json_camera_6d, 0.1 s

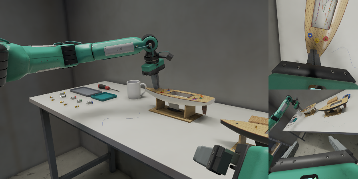R 141 109 268, 1 20 98, 91 41 -9, 110. L 106 -17 1019, 19 91 38, -68 39 -61, 1. Camera 1153, -4 -97 -25
{"right": {"position": [0.141, 0.109, 0.268], "rotation": [0.422, -0.890, 0.173, 0.907, 0.411, -0.094], "gripper": 0.110}, "left": {"position": [0.106, -0.017, 1.019], "rotation": [0.705, 0.143, -0.695, -0.685, 0.394, -0.614], "gripper": 0.001}}

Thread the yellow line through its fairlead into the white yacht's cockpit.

{"right": {"position": [0.141, 0.109, 0.268], "rotation": [0.421, -0.891, 0.172, 0.907, 0.411, -0.094], "gripper": 0.110}, "left": {"position": [0.108, -0.015, 1.018], "rotation": [0.705, 0.143, -0.695, -0.684, 0.394, -0.613], "gripper": 0.005}}
